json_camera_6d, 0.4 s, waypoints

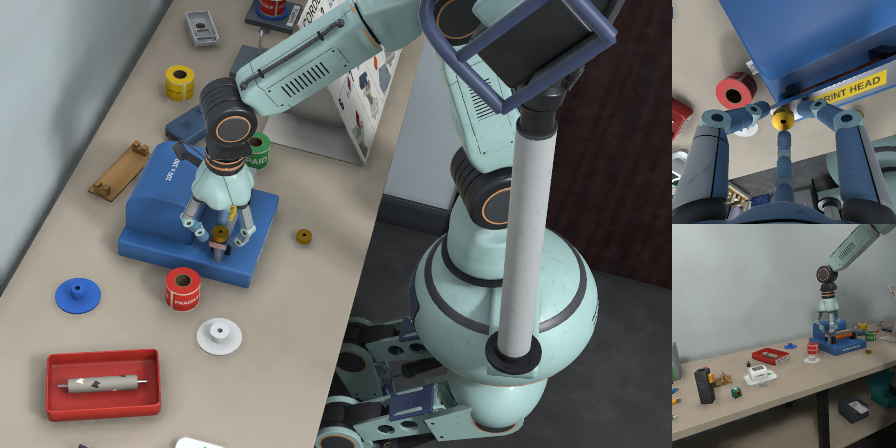R -184 9 1665, -13 67 73, 91 -21 35, 38, tips 0 -27 147, 23 13 147, -24 14 147. Camera 1354, 13 -67 -73
{"arm": {"position": [-0.184, 0.009, 1.665], "rotation": [-0.387, -0.711, 0.587, 0.913, -0.209, 0.350], "gripper": 0.038, "thumb": [0.000, -0.027, 0.147], "index": [0.023, 0.013, 0.147], "middle": [-0.024, 0.014, 0.147]}}

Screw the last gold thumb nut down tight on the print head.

{"arm": {"position": [-0.174, -0.007, 1.655], "rotation": [-0.439, -0.698, 0.566, 0.890, -0.249, 0.383], "gripper": 0.038, "thumb": [0.000, -0.027, 0.147], "index": [0.023, 0.012, 0.146], "middle": [-0.024, 0.014, 0.147]}}
